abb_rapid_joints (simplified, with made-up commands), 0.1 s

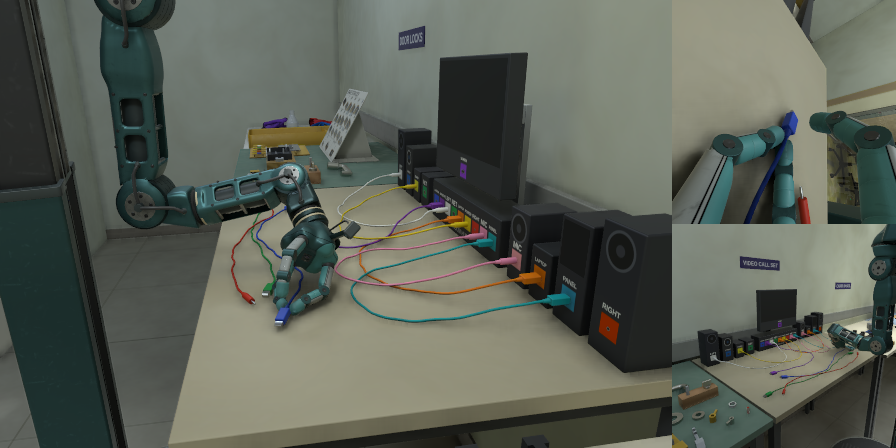R joints 20 -11 112 -44 -78 151, 229 -263 868, -56 -68 -47, -82 37 44, 20, tips 0 -9 153, 33 19 154, -7 4 152. Torso joints 695. Base. Camera 42 -922 1210, 36 88 -30, 92 -38 -3
MoveAbsJ [19.8,-10.6,112.0,-44.3,-77.8,150.7], v10, fine, tool0;
g_MoveTo 20.0;
Set_thumb [0.0,-9.1,152.7];
Set_index [32.5,18.8,153.5];
Set_middle [-7.2,4.1,152.5];
Set_torso [695.5];
Set_base [0.0,0.0,0.0];

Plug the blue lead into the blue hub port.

g_MoveTo 13.5;
Set_thumb [0.0,-8.1,152.4];
Set_index [26.8,15.9,155.1];
Set_middle [-5.4,3.3,151.6];
